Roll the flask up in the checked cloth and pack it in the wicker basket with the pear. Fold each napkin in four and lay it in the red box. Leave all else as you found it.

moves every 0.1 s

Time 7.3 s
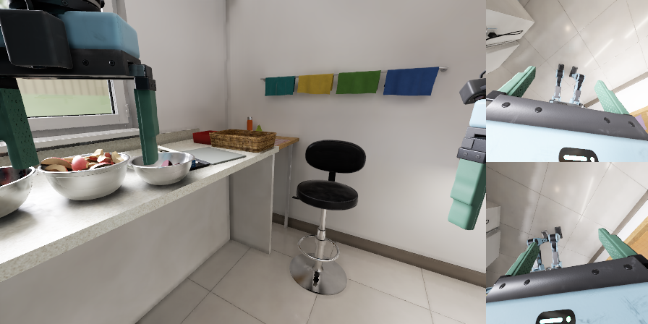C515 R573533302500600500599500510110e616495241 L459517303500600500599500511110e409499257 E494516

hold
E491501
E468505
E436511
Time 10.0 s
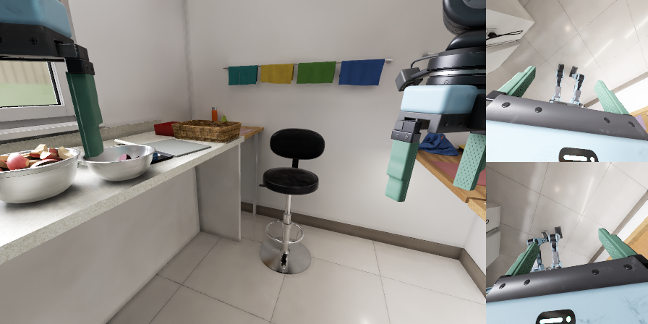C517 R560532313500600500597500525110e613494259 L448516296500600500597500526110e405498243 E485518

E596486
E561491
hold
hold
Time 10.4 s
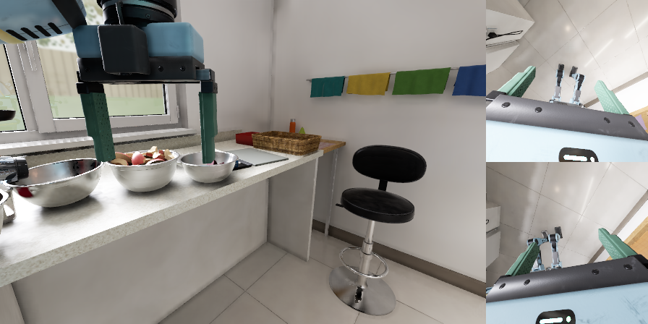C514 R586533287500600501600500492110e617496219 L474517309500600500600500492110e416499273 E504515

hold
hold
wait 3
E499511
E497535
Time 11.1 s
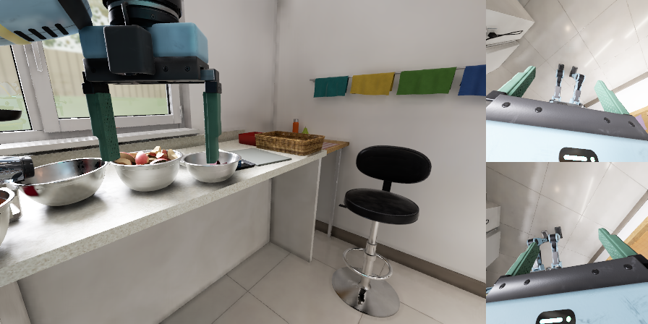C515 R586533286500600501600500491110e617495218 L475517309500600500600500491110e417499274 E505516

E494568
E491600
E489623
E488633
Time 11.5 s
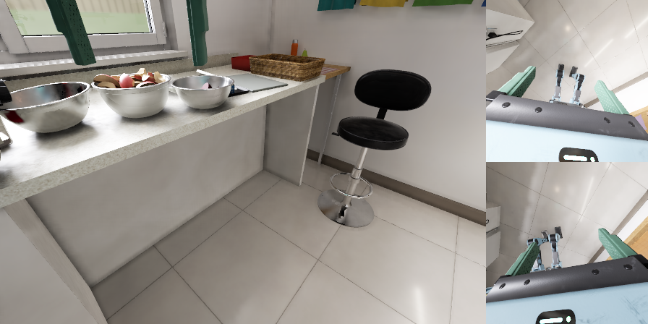C532 R585526289500600501600500493110e617488221 L473510310500600500600500493110e416491273 E503533

E488628
E490608
E493576
hold
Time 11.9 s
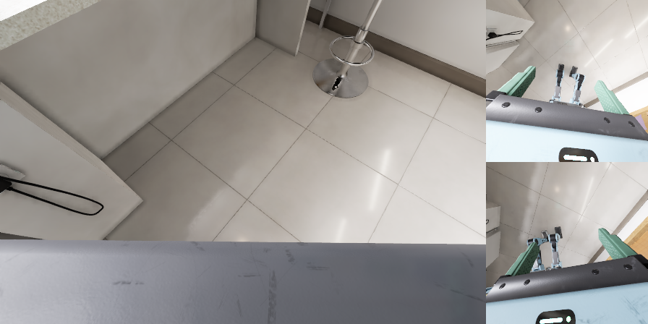C565 R582514300500600501600500498110e617476234 L469498316500600500600500498110e413480276 E500565

hold
hold
hold
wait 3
E500493
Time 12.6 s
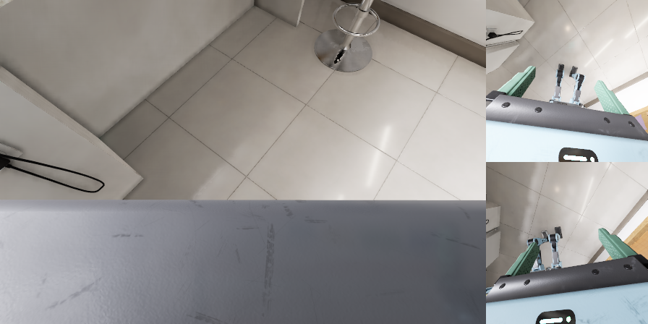C568 R581513302500600501600500498110e617475236 L469497317500600500600500499110e413479277 E500569

E500470
E500438
E500407
E500389
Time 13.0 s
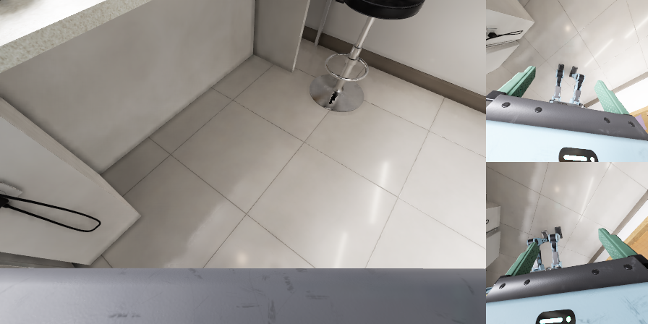C556 R581517298500600501600500498110e617479232 L469501313500600500600500499110e413482273 E500557

E500388
E500407
E500440
hold
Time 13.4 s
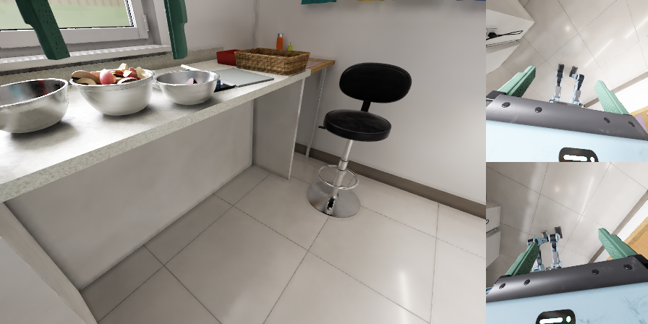C532 R581526294500600501600500499110e617488228 L468510308500600500600500499110e413492268 E500532

hold
hold
hold
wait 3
B502499500
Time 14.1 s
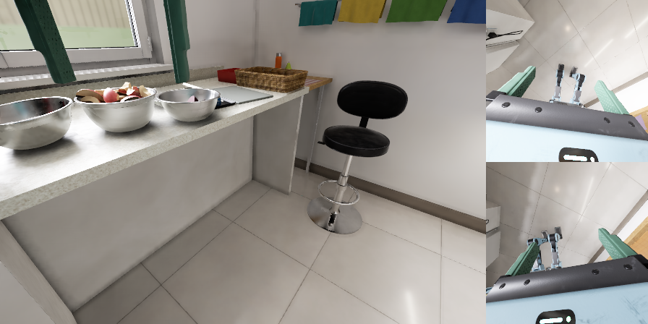C529 R581527294500600501600500499110e617489228 L468511308500600500600500499110e413492268 E500530

B506498500
B510497500
B514496500
B519495500
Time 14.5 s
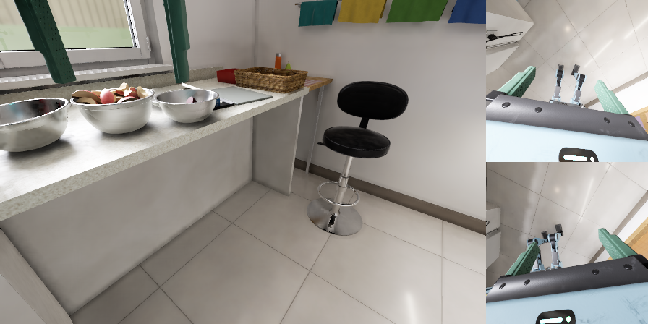C529 R581527294500600501600500499110e617489228 L468511308500600500600500499110e413493268 E500530

B523493500
B527491500
B531490500
B535490500
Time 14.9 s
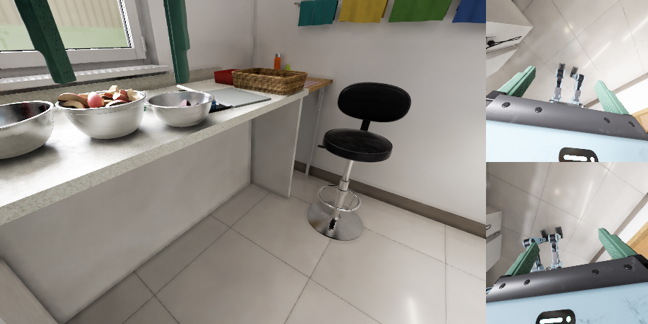C529 R581527294500600501600500499110e617489228 L468511308500600500600500499110e413493268 E500530

B538489500
B542487501
B545486501
B549485500
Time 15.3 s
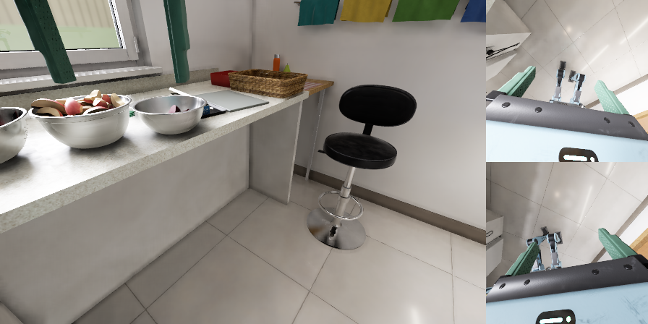C529 R581527294500600501600500499110e617489228 L468511308500600500600500499110e413493268 E500530

B552484500
B555483500
B557483500
B559482500
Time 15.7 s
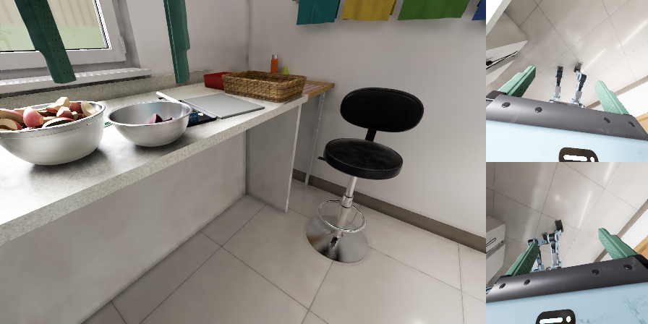C529 R581527294500600501600500499110e617489228 L468511308500600500600500499110e413493268 E500530

B562481500
B564481500
B566480501
B567479501
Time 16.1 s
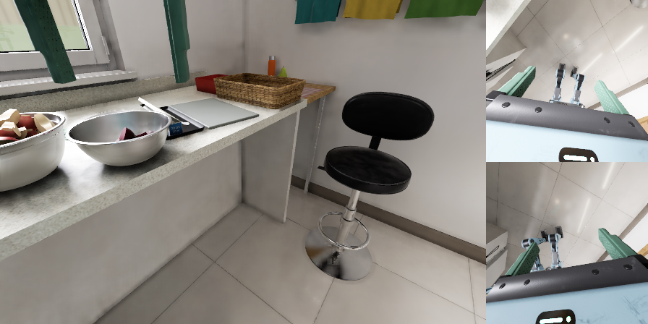C529 R581527294500600501600500499110e617489228 L468511308500600500600500499110e413493268 E500530

B568479500
B569479500
B570479500
B571479500
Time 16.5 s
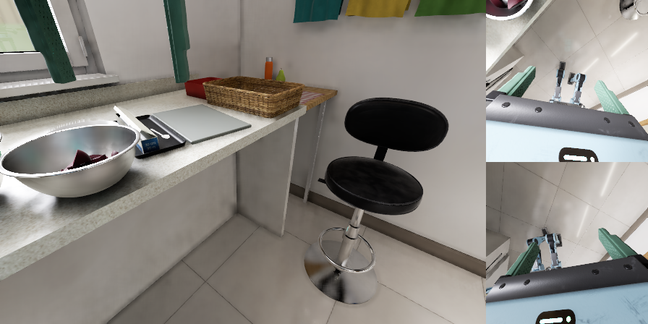C529 R581527294500600501600500499110e617489228 L468511308500600500600500499110e413492268 E500530

B571479500
B571478501
B570478501
B570479500
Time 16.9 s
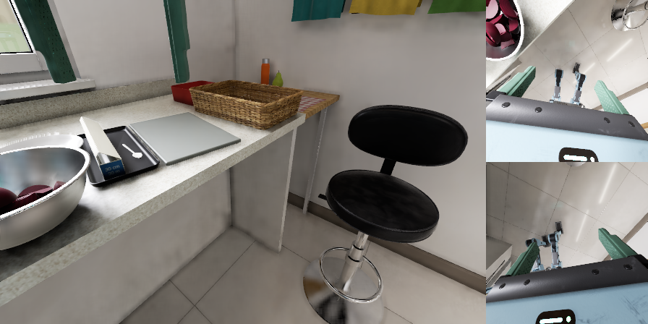C529 R581527294500600501600500499110e619489232 L468511308500600500600500499110e414492272 E500530

B569479500
B568479500
B566480500
B564481500
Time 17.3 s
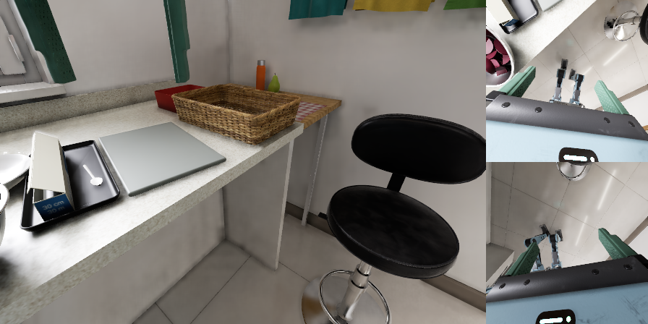C529 R581527294500600500600500499110e617489228 L468511308500600500600500499110e413492268 E500530

B563481501
B561481501
B559482500
B556483500
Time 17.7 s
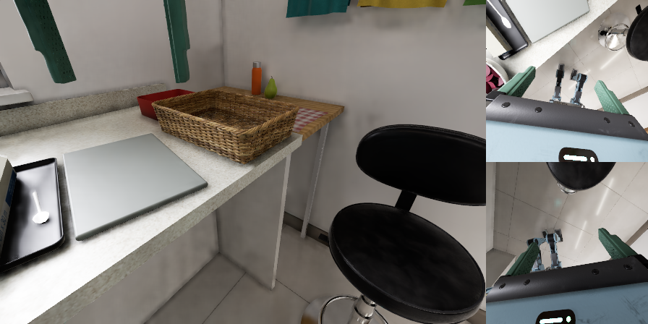C529 R581527294500600500600500499110e618489231 L468511308500600500600500499110e414492271 E500530

B554484500
B550485500
B547485500
B544486500
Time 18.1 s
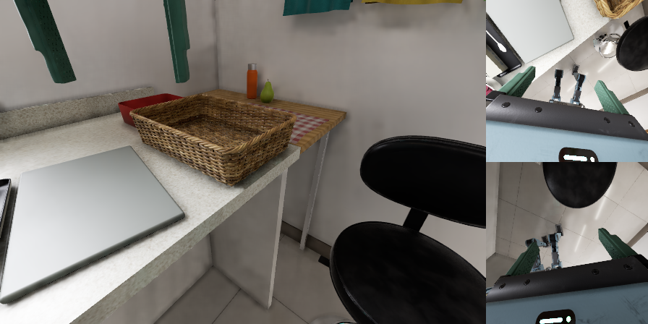C529 R581527294500600500600500499110e617489228 L468511308500600500600500499110e413492268 E500530

B541488500
B537489500
B533490501
B529491501
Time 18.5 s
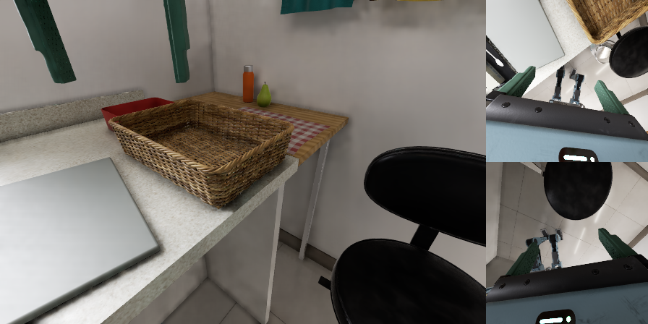C529 R581527294500600500600500499110e618489229 L468511308500600500600500499110e414492269 E500530

B524493500
B520494500
B517495500
B513496500
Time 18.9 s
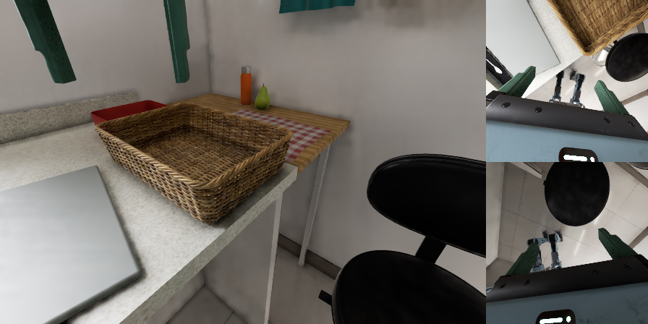C529 R581527294500600500600500499110e617489228 L468511308500600500600500499110e413492268 E500530

B508497500
hold
hold
hold
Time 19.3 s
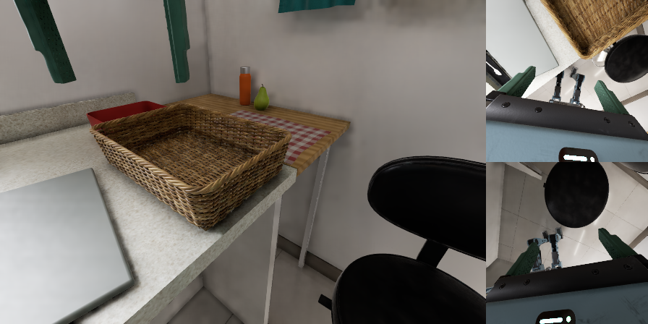C529 R581527294500600500600500499110e617489228 L468511308500600500600500499110e413493268 E500530

hold
hold
R500499500 L500499500
R500496499e499496499 L500496499e500496499
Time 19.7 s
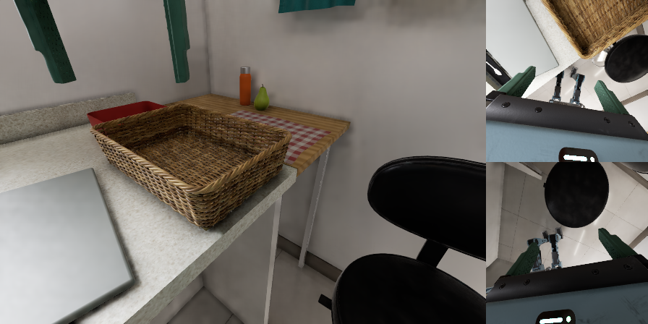C529 R581527294500600500600500499110e617489228 L468511308500600500600500499110e413492268 E500530

R500490499e499490498 L500490499e501490498
R500485499e498484497 L500485499e501485497
R500481500e498480497 L500481499e502481496
R500477500e497478498 L500477499e504478496
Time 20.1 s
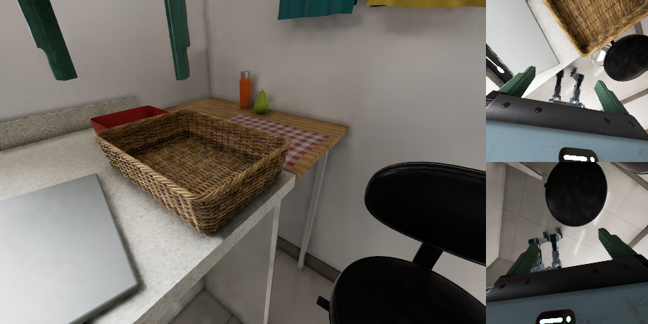C529 R581526295500600501600500499110e616489228 L468510309500600500600500499110e414492268 E500530

R500473500500500500500e496477498 L500472500501500500500e506477495
R500475500501500500500e496478498 L500475500e505479496
R499481500e498480498 L500481500e502481497
R500482500e499481499 L500482500e502481497
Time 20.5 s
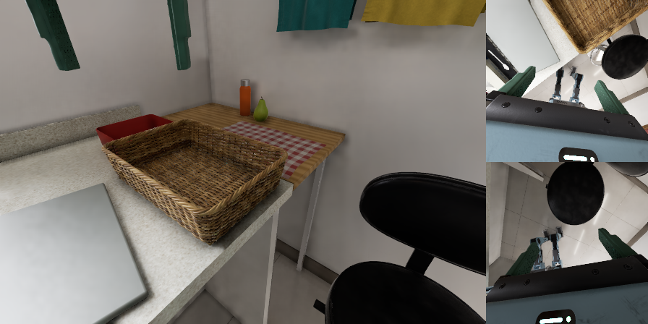C529 R581525298500600501600500499110e615488230 L468509311500600501600500499110e416492269 E500530

R500480500e498480499 L500480500e503480497
R500480500e498480498 L500481500e502480497
R500480500e498480499 L500480500e502480497
R500479500e498479498 L500478500e503479497
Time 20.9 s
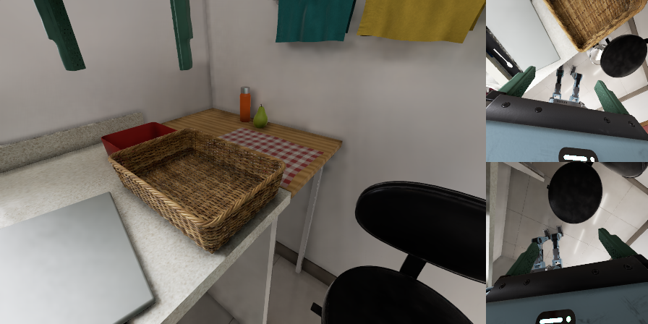C529 R581524300500600501600500499110e614488232 L468509314500600501600500499110e417492270 E500530

R500478500e498478498 L500478500e503478496
R500479500e498478498 L500479499e502479496
R500479499e498478498 L500479499e502479497
R500479499e498478498 L500479500e503479497
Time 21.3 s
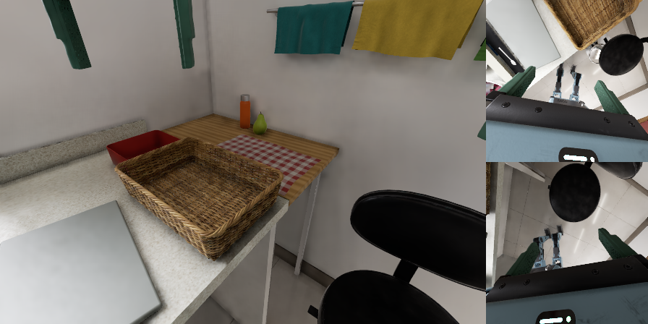C529 R581525303500600501600500499110e613488234 L468509316500600501600500499110e418492271 E500530

R500479500e498477498 L500479500e502479497
R500480500e498477498 L500479500e502479497
R500479500e497476497 L500479500e503479497
R500480501e497477498 L500480501e503480497
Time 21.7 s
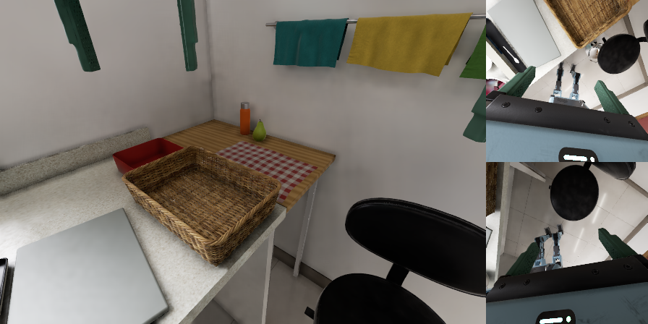C529 R581526306500600502600500499110e612487237 L468510320500600501600500499110e419492273 E500530

R500484501e498478499 L500484501e502481497
R500490501e499480499 L500490502e500483497
R500496502499500500500e500488501 L500497503499500500500e500491500
R500501502 L500501503
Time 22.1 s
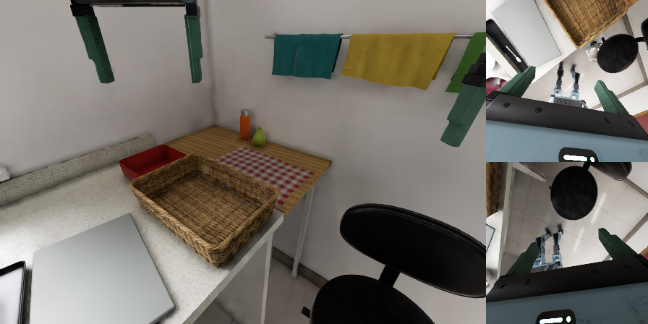C529 R581530312500600501600500499110e611490243 L468514326500600500600500499110e420495278 E500530

hold
hold
hold
L500498498
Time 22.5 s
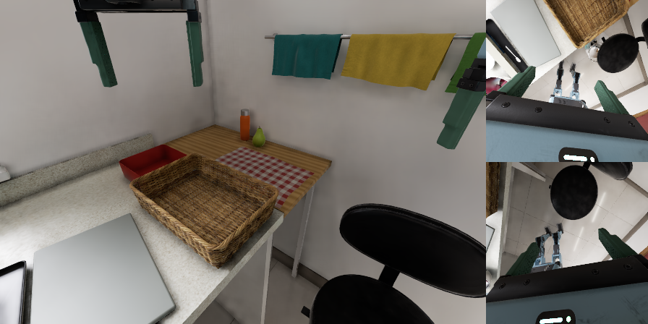C529 R581531313500600500600500499110e611491243 L468516327500600500600500499110e420497279 E500530

B500500501
B500500507
B500500516
B500500525
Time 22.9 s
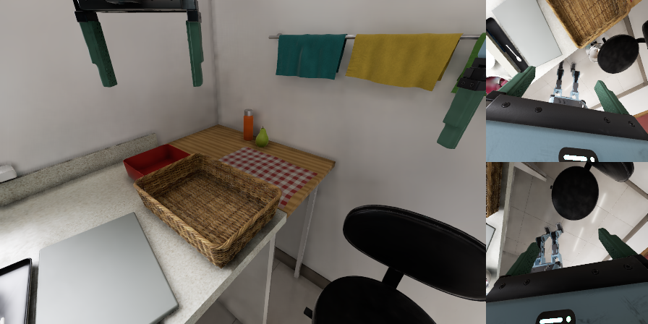C529 R581531313500600501600500499110e611490244 L468516327500600500600500499110e419497278 E500530

B500500534
B500500543
B500500551
B500500557
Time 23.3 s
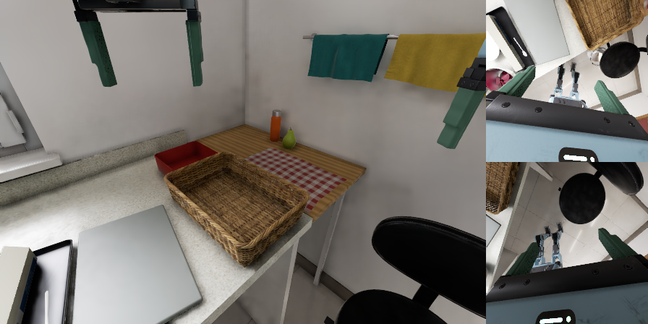C529 R581531313500600500600500499110e611490243 L468516327500600500600500499110e420497279 E500530

B500500563
B500500568
B500500573
B500500576
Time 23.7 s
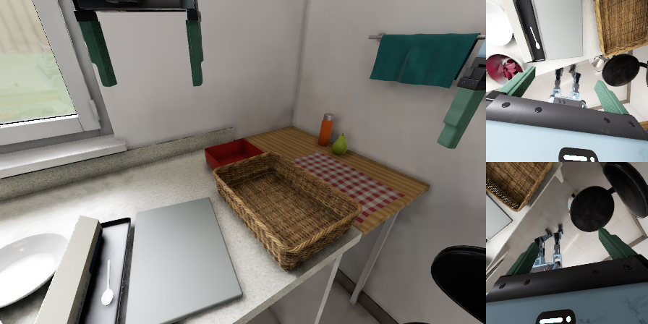C529 R581531313500600500600500499110e610490247 L468515327500600500600500499110e418497276 E500530

B500500578
B500500580
B500500580
B500500579
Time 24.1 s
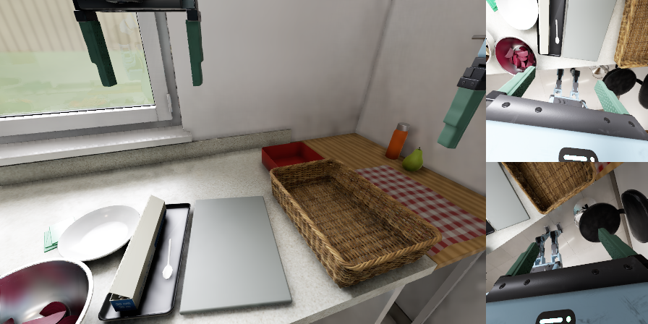C529 R581531313500600500600500499110e611490243 L468515327500600500600500499110e420497279 E500530

B500500576
B500500573
B500500568
B500500563
